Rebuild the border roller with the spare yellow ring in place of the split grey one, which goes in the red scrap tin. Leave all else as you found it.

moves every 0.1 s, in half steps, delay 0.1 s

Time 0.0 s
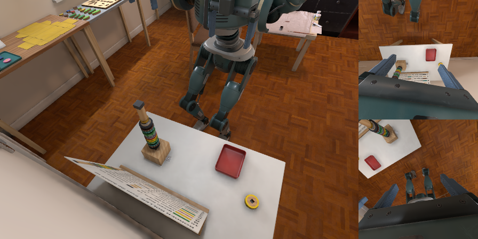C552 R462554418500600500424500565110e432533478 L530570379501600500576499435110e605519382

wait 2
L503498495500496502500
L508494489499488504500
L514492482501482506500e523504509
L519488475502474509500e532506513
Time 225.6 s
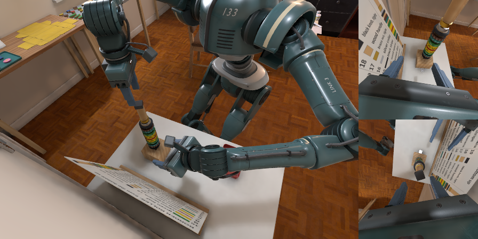C552 R458588345500600500503499400059e451536419 L476628317433561542553500585074e587589303

R433488568
R428488571
R434488564
R449492551502500500500
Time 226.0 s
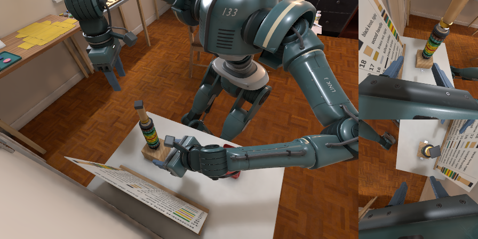C552 R444585358501600499503499400059e442534432 L476628317433561542553500585074e587589303

R467494534
R482498519
R492500509
R498500502
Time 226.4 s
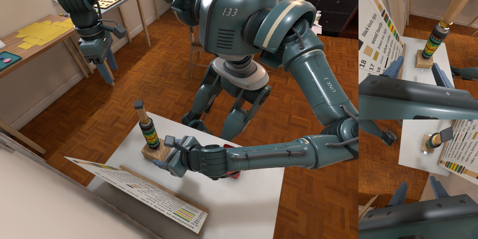C552 R437584365500600500503500400059e438534440 L476628317433561542553500585074e587589303

hold
hold
hold
hold
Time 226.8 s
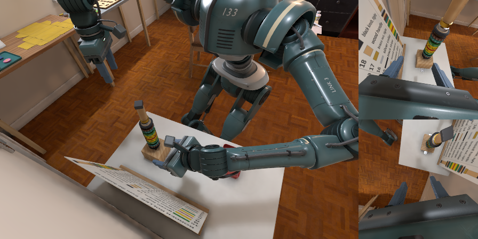C552 R437584365500600500503500400059e438534440 L476628317433561542553500585074e587589303

hold
hold
hold
hold
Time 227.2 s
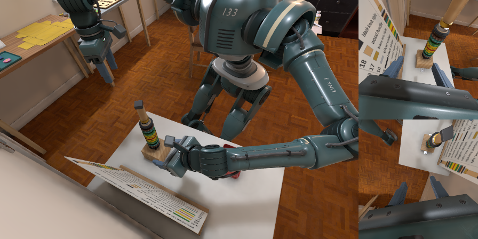C552 R437584365500600500503500400059e438534440 L476628317433561542553500585074e587589303

done
